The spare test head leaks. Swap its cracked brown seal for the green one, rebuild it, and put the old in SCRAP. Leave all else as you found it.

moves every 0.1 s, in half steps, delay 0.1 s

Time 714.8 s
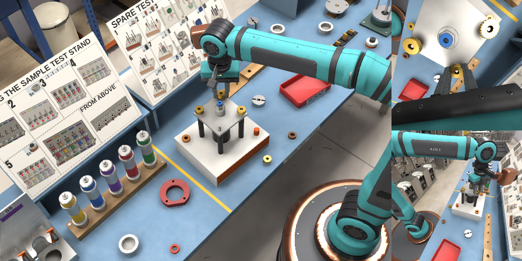C553 R501754474500600500401500514024

R502498499500566500500
R502498499500534500500
hold
hold
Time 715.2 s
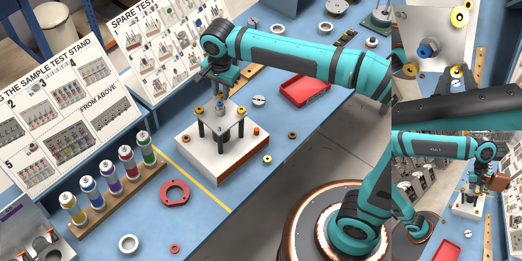C553 R501754474500600500417500556024

hold
hold
R502498499500504500514
hold
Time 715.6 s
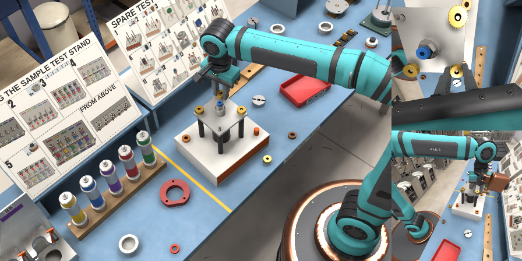C553 R501754474500600500418500557026

hold
hold
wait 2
R502474499500482500500
R503452498500458500500
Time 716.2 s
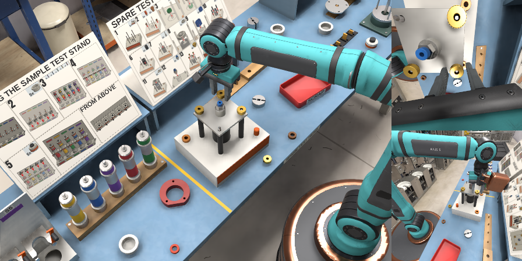C553 R501754474500600500419500558038

R510430493500420500500
R517422485500388500500
R530432474500366500500
R541446463501358502500
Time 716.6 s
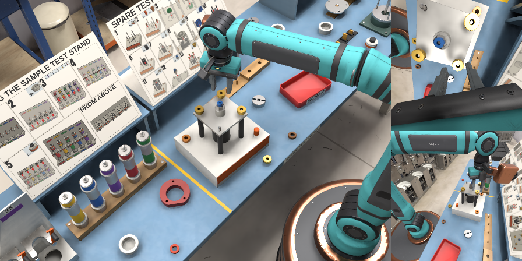C553 R502746474500600500404500526038

R554472451500356502500
R565492441500356502500
R574512433500354500500
R582526426500354500500
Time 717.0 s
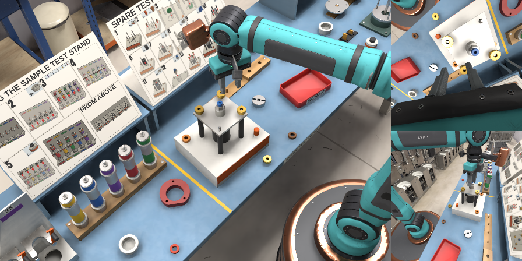C553 R510740467500600500414500449038

R584538425500354500500
R583546427498354501500
R574554434497354499500
R568562440498354498500
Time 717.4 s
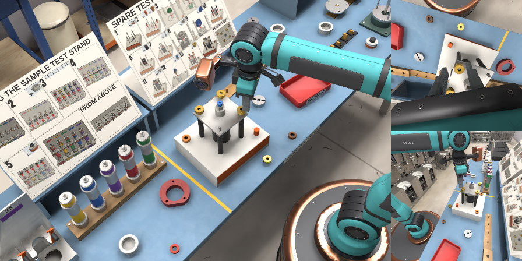C553 R523745455500600501478501402038

R556570448498354500500
R549578457498354500500
R541586465498354499500
R531596473498354499500
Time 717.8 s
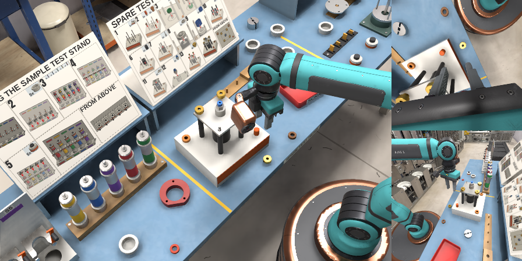C553 R532756446500600500557501418038

R523604481499354499500
R513612487500356500500
R508616493500356500500
R503616495500358500500
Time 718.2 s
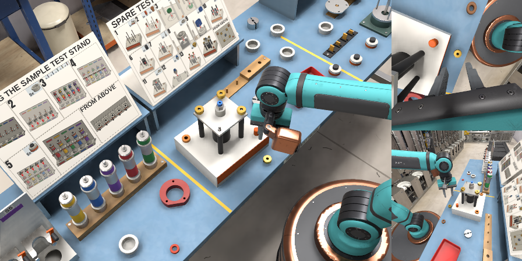C553 R536773443500600500599500485038

R502604498500374498500
R502584499501400498500
R503552499500436500500
hold
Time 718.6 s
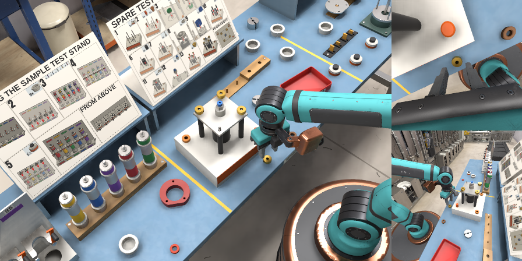C553 R537790442500600500584500555038

hold
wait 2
R500498500
hold
hold
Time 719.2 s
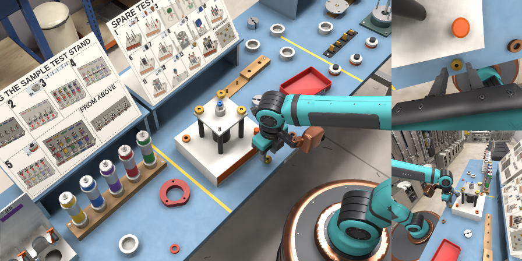C553 R537793442500600499575501566038

R500498500
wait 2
R501514499
R501528499
R501538499
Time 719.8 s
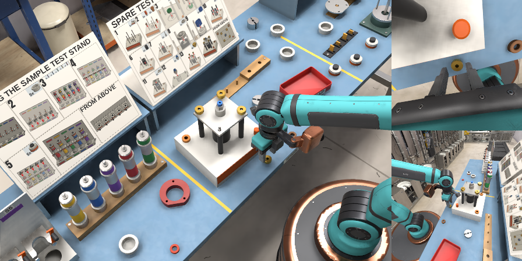C553 R536794442500600500575501566038

R501534499
R501524499
hold
hold
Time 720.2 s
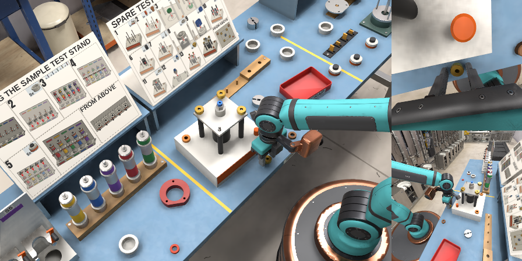C553 R536800442500600499575500566038

R503498500501500499462
hold
hold
hold
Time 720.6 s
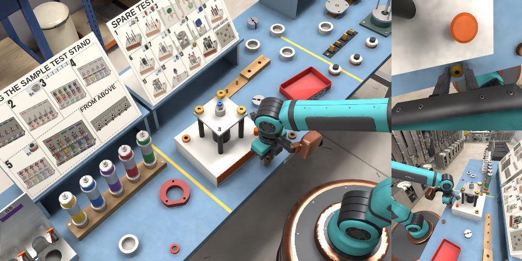C553 R536800442500600500575500566024

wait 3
R501498499
hold
hold
R501478499
R501454499
R501418499
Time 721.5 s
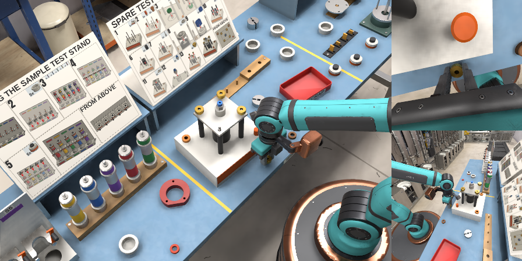C553 R536799442501600500575500566024

R501390499
R499372499
R493364499500496500500
R476366500500492500500
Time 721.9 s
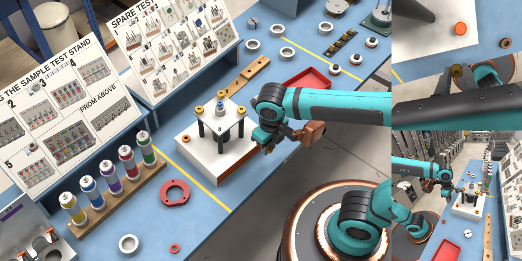C553 R536782442500600500575500566024

R459370501500488500500
R436380501500482500500
R418392499500476500500
R400408501500470500500
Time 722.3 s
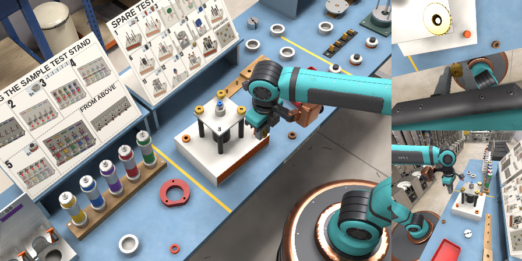C553 R529761442500600500570500571024

R387422501499466501500
R381432501498466501500
R383438500500466503500
R401450499501472502500
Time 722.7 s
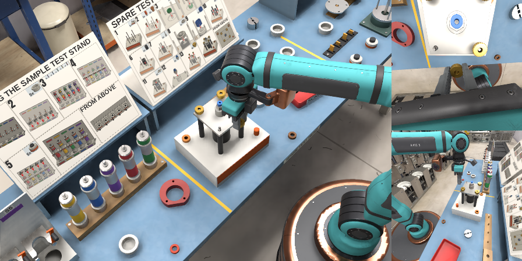C553 R512749443501600500556500583024

R425462498501478502500
R455476498
hold
hold
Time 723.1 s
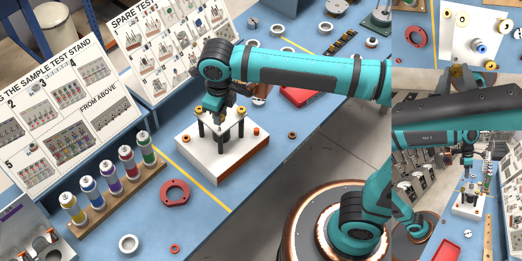C553 R500743442500600500546500589024

hold
hold
R501516502500498500500
R501532502
R501540502
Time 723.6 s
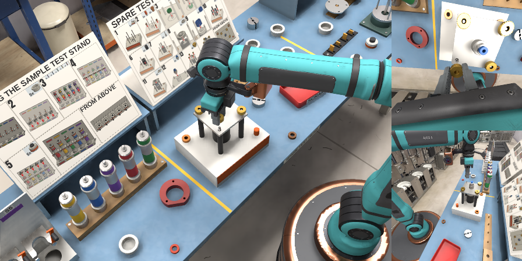C553 R499744442500600500545500589024

R502536499
R504528498
R502522499
R502518499
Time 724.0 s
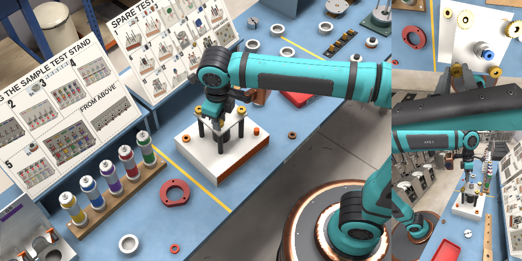C553 R499750443500600500545500589024

R502516499
R502512499
hold
R502500499
